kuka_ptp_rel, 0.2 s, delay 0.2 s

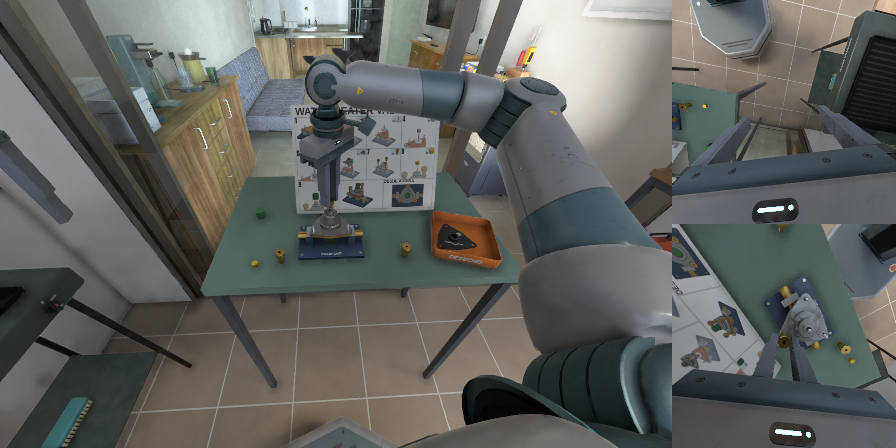R joints 102 40 -89 104 -79 96 -146, 587 -199 108, 0 0 -100, -52 86 0, 22. L joints 131 50 -109 103 117 -97 50, 542 315 236, 0 0 -100, 0 100 0, 128. Torso joints 576. Camera 132 -31 467, 68 -28 -68, -38 -93 0

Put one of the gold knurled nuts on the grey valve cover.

R: PTP_REL {A1 1.01, A2 0.29, A3 -1.46, A4 0.42, A5 0.50, A6 -1.42, A7 24.57}
R: GRIP(0.4)
